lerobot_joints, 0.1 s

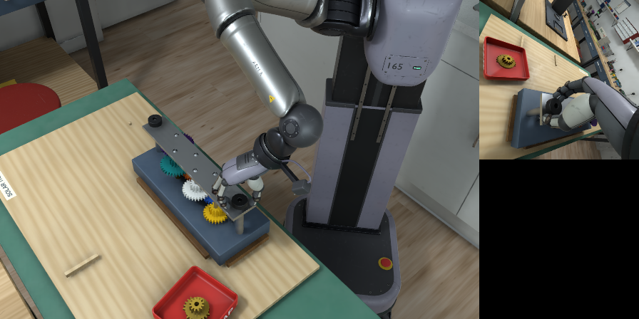R joints 137 52 32 113 -101 -88 131, 456 -307 1011, 0 0 -100, 15 -99 0, 34, tips 13 15 104, 19 62 105, 5 63 106, -9 35 49. Torso joints 815. Base. Camera 1011 -240 1730, -67 -8 -74, -13 99 1
{"j1.pos": 137.0, "j2.pos": 52.5, "j3.pos": 31.5, "j4.pos": 113.2, "j5.pos": -100.7, "j6.pos": -87.7, "j7.pos": 131.2, "grip.pos": 42, "thumb_x.pos": 12.8, "thumb_y.pos": 15.4, "thumb_z.pos": 104.3, "index_x.pos": 19.4, "index_y.pos": 61.9, "index_z.pos": 105.4, "middle_x.pos": 5.3, "middle_y.pos": 62.6, "middle_z.pos": 105.7, "ring_x.pos": -8.6, "ring_y.pos": 35.1, "ring_z.pos": 49.0, "t1.pos": 815.2, "forward.pos": 0.0, "left.pos": 0.0, "turn_left.pos": 0.0}

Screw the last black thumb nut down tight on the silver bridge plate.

{"j1.pos": 147.5, "j2.pos": 66.6, "j3.pos": 24.4, "j4.pos": 123.3, "j5.pos": -117.1, "j6.pos": -75.2, "j7.pos": 101.9, "grip.pos": 44, "thumb_x.pos": 12.9, "thumb_y.pos": 14.7, "thumb_z.pos": 104.3, "index_x.pos": 19.7, "index_y.pos": 63.4, "index_z.pos": 105.4, "middle_x.pos": 5.2, "middle_y.pos": 63.1, "middle_z.pos": 105.7, "ring_x.pos": -8.6, "ring_y.pos": 33.6, "ring_z.pos": 54.0, "t1.pos": 816.4, "forward.pos": 0.0, "left.pos": -0.1, "turn_left.pos": 0.0}
